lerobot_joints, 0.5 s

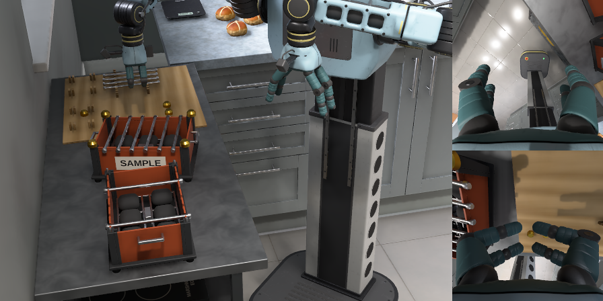R joints 63 121 -78 124 -83 69 -42, 275 -485 130, 6 4 -100, -71 -70 -7, 12, tips 19 -14 109, 19 14 109, -19 14 109, -19 -14 109. L joints 111 40 -88 111 -69 98 -17, 397 108 296, 0 0 -100, 0 -100 0, 112, tips 19 66 131, 19 -66 131, -19 -66 131, -19 66 131. Torso joints 793. Base. Camera 1554 735 960, -70 -50 -51, -56 82 -4
{"right_j1.pos": 62.9, "right_j2.pos": 121.0, "right_j3.pos": -78.4, "right_j4.pos": 124.2, "right_j5.pos": -82.8, "right_j6.pos": 68.9, "right_j7.pos": -41.8, "right_grip.pos": 11, "right_thumb_x.pos": 18.6, "right_thumb_y.pos": -14.5, "right_thumb_z.pos": 109.1, "right_index_x.pos": 18.6, "right_index_y.pos": 14.1, "right_index_z.pos": 109.0, "right_middle_x.pos": -18.6, "right_middle_y.pos": 14.0, "right_middle_z.pos": 109.3, "right_ring_x.pos": -18.6, "right_ring_y.pos": -14.1, "right_ring_z.pos": 108.8, "left_j1.pos": 111.0, "left_j2.pos": 39.6, "left_j3.pos": -88.2, "left_j4.pos": 111.1, "left_j5.pos": -69.1, "left_j6.pos": 98.1, "left_j7.pos": -16.7, "left_grip.pos": 100, "left_thumb_x.pos": 18.6, "left_thumb_y.pos": 66.1, "left_thumb_z.pos": 131.0, "left_index_x.pos": 18.6, "left_index_y.pos": -66.1, "left_index_z.pos": 131.0, "left_middle_x.pos": -18.6, "left_middle_y.pos": -66.1, "left_middle_z.pos": 131.0, "left_ring_x.pos": -18.6, "left_ring_y.pos": 66.1, "left_ring_z.pos": 131.0, "t1.pos": 792.8, "forward.pos": 0.0, "left.pos": 0.0, "turn_left.pos": 0.0}

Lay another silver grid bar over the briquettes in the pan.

{"right_j1.pos": 66.6, "right_j2.pos": 133.5, "right_j3.pos": -93.3, "right_j4.pos": 112.1, "right_j5.pos": -76.8, "right_j6.pos": 63.0, "right_j7.pos": -70.8, "right_grip.pos": 11, "right_thumb_x.pos": 18.6, "right_thumb_y.pos": -14.6, "right_thumb_z.pos": 109.2, "right_index_x.pos": 18.6, "right_index_y.pos": 13.9, "right_index_z.pos": 108.9, "right_middle_x.pos": -18.6, "right_middle_y.pos": 14.3, "right_middle_z.pos": 109.5, "right_ring_x.pos": -18.6, "right_ring_y.pos": -13.4, "right_ring_z.pos": 108.1, "left_j1.pos": 111.1, "left_j2.pos": 39.5, "left_j3.pos": -88.2, "left_j4.pos": 110.9, "left_j5.pos": -69.1, "left_j6.pos": 98.2, "left_j7.pos": -16.8, "left_grip.pos": 100, "left_thumb_x.pos": 18.6, "left_thumb_y.pos": 66.1, "left_thumb_z.pos": 131.0, "left_index_x.pos": 18.6, "left_index_y.pos": -66.1, "left_index_z.pos": 131.0, "left_middle_x.pos": -18.6, "left_middle_y.pos": -66.1, "left_middle_z.pos": 131.0, "left_ring_x.pos": -18.6, "left_ring_y.pos": 66.1, "left_ring_z.pos": 131.0, "t1.pos": 791.8, "forward.pos": 0.0, "left.pos": -0.1, "turn_left.pos": 0.0}
